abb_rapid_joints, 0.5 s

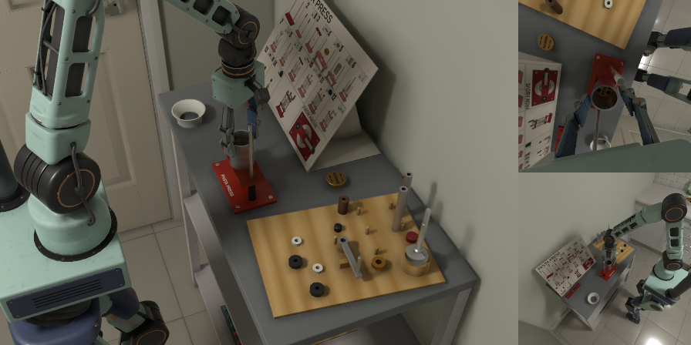R joints -27 16 -5 120 2 44 80, 404 151 143, 0 0 -100, -87 -50 0, 64. Torso joints 400. Base. Camera 82 -848 1089, 24 66 -71, 94 -35 -1
MoveAbsJ [-26.8,16.4,-5.4,119.5,2.1,44.1,80.4], vmax, fine, tool0;
g_MoveTo 64.3;
Set_torso [399.7];
Set_base [0.0,0.0,0.0];

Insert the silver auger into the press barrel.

MoveAbsJ [-26.6,10.7,-5.9,115.1,1.2,54.1,80.3], vmax, fine, tool0;
g_MoveTo 25.4;
Set_base [-0.1,-0.1,0.0];
